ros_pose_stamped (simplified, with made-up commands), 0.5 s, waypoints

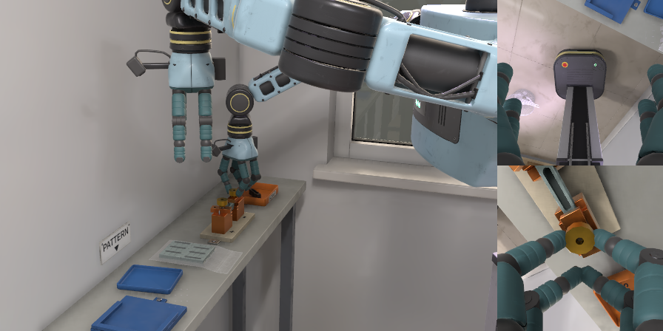R 378 -556 83, 0 0 -100, 62 -79 0, 17, tips 18 -17 130, 19 16 131, -19 6 127, -19 -3 126. L 485 1 359, 0 0 -100, 0 -100 0, 112, tips 19 66 131, 19 -66 131, -19 -66 131, -19 66 131. Base. Camera 478 938 618, -8 -95 -30, -100 8 1
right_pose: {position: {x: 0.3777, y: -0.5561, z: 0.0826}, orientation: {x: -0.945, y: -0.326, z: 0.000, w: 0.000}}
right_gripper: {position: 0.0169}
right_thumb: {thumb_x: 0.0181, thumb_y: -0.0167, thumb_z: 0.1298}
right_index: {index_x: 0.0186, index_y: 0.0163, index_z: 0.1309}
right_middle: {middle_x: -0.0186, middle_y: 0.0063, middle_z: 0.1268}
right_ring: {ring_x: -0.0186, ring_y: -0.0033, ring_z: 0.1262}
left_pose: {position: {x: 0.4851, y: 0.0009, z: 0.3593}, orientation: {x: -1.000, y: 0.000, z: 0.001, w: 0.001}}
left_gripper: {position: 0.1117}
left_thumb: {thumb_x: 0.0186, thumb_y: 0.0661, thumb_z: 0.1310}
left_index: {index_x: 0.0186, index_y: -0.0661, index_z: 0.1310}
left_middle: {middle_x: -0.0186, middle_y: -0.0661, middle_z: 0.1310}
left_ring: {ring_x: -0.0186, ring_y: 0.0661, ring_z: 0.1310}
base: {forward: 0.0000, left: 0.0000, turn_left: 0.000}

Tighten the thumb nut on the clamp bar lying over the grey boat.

right_pose: {position: {x: 0.3752, y: -0.5528, z: 0.0845}, orientation: {x: -0.973, y: -0.232, z: 0.002, w: 0.001}}
right_gripper: {position: 0.0023}
right_thumb: {thumb_x: 0.0186, thumb_y: 0.0115, thumb_z: 0.1150}
right_index: {index_x: 0.0186, index_y: -0.0267, index_z: 0.0989}
right_middle: {middle_x: -0.0186, middle_y: -0.0226, middle_z: 0.1049}
right_ring: {ring_x: -0.0186, ring_y: 0.0246, ring_z: 0.1043}
left_pose: {position: {x: 0.4848, y: 0.0012, z: 0.3595}, orientation: {x: -1.000, y: 0.000, z: 0.001, w: 0.000}}
base: {forward: -0.0001, left: 0.0002, turn_left: 0.000}
